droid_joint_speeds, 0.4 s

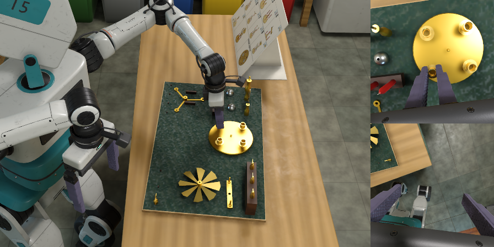R joints 153 32 -122 89 -40 99 -134, 398 -187 1197, 0 0 -100, 0 -100 0, 128. L joints 117 69 -121 104 -90 77 57, 468 404 911, 14 6 -99, 41 -91 0, 17. Torso joints 331. Base. Camera 888 -716 2137, -31 62 -72, 88 47 2

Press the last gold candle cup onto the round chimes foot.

[0.00, 0.00, 0.00, 0.00, 0.00, 0.00, 0.00, 0.00, -0.02, 0.00, 0.00, 0.00, 0.00, -0.02, 0.00, 0.75, 0.000, 0.000, 0.000, 0.000]
